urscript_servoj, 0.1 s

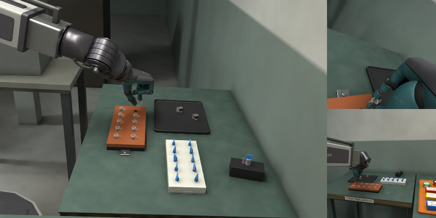R joints 22 75 58 47 -53 -77, 645 -109 60, 16 8 -98, 83 52 18, 0, tips 22 36 123, 22 59 122, 6 29 74, -8 26 66, -19 29 67. Torso joints 679. Base. Camera 449 -970 495, 27 84 -46, 96 -28 7
servoj([0.3881, 1.3035, 0.058, 0.8262, -0.9263, -1.3397])
rq_move(255)
set_thumb([0.022, 0.036, 0.123])
set_index([0.022, 0.059, 0.122])
set_middle([0.006, 0.029, 0.074])
set_ring([-0.008, 0.026, 0.066])
set_little([-0.019, 0.029, 0.067])
set_torso([0.679])
set_base([0.000, 0.000, 0.0000])

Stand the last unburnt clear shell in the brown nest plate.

servoj([0.4040, 1.2925, 0.058, 0.8447, -0.9608, -1.3982])
set_thumb([0.023, 0.043, 0.121])
set_index([0.021, 0.054, 0.121])
set_ring([-0.009, 0.026, 0.069])
set_little([-0.016, 0.029, 0.065])
set_base([0.000, 0.000, -0.0001])
